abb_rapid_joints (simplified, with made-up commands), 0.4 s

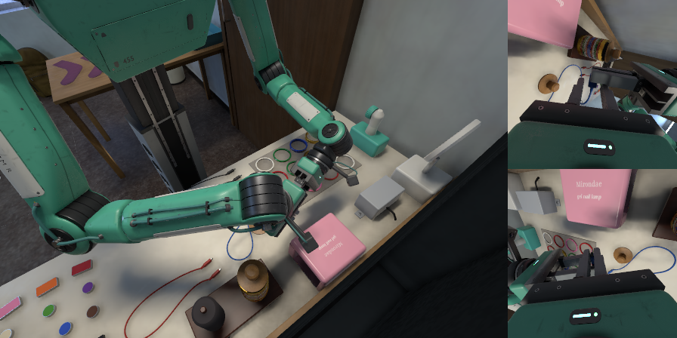R joints 21 13 -43 99 44 -85 46, 488 27 966, 0 47 -88, 2 -88 -47, 8. L joints 4 16 -21 98 74 -72 16, 465 35 964, 2 -88 -48, 0 -48 88, 32. Torso joints 872. Base. Camera 634 -213 1479, -47 42 -78, 70 71 -5
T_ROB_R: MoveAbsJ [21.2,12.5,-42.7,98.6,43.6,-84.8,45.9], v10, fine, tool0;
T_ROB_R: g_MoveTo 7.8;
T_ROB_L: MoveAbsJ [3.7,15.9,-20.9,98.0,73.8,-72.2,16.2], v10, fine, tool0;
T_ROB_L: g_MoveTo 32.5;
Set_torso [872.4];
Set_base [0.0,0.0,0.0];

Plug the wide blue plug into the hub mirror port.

T_ROB_R: g_MoveTo 0.0;
T_ROB_L: MoveAbsJ [3.6,15.9,-20.9,98.0,73.9,-72.2,16.2], v10, fine, tool0;
T_ROB_L: g_MoveTo 0.5;
